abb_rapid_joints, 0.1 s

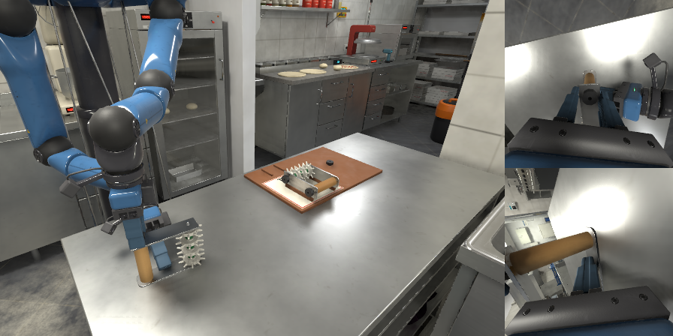R joints -20 -5 96 -39 -44 -43, 573 -141 18, 84 -16 -52, -51 10 -86, 0. L joints -39 55 41 0 -96 102, 575 -185 125, 0 0 -100, -89 45 0, 37. Torso joints 723. Base. Camera 1068 -338 509, -65 62 -45, 69 72 1
T_ROB_R: MoveAbsJ [-19.7,-4.5,95.8,-38.8,-43.6,-42.7], vmax, fine, tool0;
T_ROB_R: g_MoveTo 0.0;
T_ROB_L: MoveAbsJ [-38.8,55.0,41.2,0.1,-96.1,102.0], vmax, fine, tool0;
T_ROB_L: g_MoveTo 37.3;
Set_torso [723.2];
Set_base [0.0,0.0,0.0];

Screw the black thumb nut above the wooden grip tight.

T_ROB_R: MoveAbsJ [-19.4,-3.9,94.1,-37.5,-43.6,-43.6], vmax, fine, tool0;
T_ROB_R: g_MoveTo 0.5;
T_ROB_L: MoveAbsJ [-38.6,56.0,39.1,0.2,-95.1,101.8], vmax, fine, tool0;
T_ROB_L: g_MoveTo 22.3;
Set_base [0.0,-0.1,0.0];
